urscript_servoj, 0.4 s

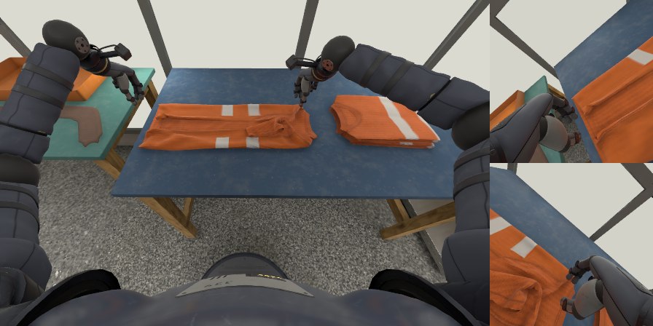R joints 89 40 -86 84 62 -65 47, 679 -203 930, 1 0 -100, 100 3 1, 33, tips 15 23 124, 24 71 125, 6 71 125, -10 40 66, -22 39 59. L joints 65 48 -39 79 56 -85 16, 647 375 953, -9 0 -100, -100 1 9, 21, tips 15 -29 124, 24 -65 126, 6 -65 125, -10 -40 66, -21 -39 60. Torso joints 615. Base. Head 0 55. Camera 123 0 1315, 57 0 -82, 0 -100 0
servoj([1.5467, 0.6961, -1.5042, 1.4583, 1.0894, -1.1417, 0.8176]) # right
rq_move(167) # right
set_thumb([0.015, 0.023, 0.124]) # right
set_index([0.024, 0.071, 0.125]) # right
set_middle([0.006, 0.071, 0.125]) # right
set_ring([-0.010, 0.040, 0.066]) # right
set_little([-0.022, 0.039, 0.059]) # right
servoj([1.1280, 0.8317, -0.6856, 1.3819, 0.9749, -1.4907, 0.2742]) # left
rq_move(200) # left
set_thumb([0.015, -0.029, 0.124]) # left
set_index([0.024, -0.065, 0.126]) # left
set_middle([0.006, -0.065, 0.125]) # left
set_ring([-0.010, -0.040, 0.066]) # left
set_little([-0.021, -0.039, 0.060]) # left
set_torso([0.615])
set_base([0.000, 0.000, 0.0000])
set_head([-0.0007, 0.9610])

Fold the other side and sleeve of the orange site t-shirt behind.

servoj([1.4148, 0.8062, -1.5287, 1.7911, 0.6843, -1.0105, 1.1196]) # right
rq_move(165) # right
set_thumb([0.015, 0.022, 0.124]) # right
set_little([-0.021, 0.039, 0.059]) # right
rq_move(201) # left
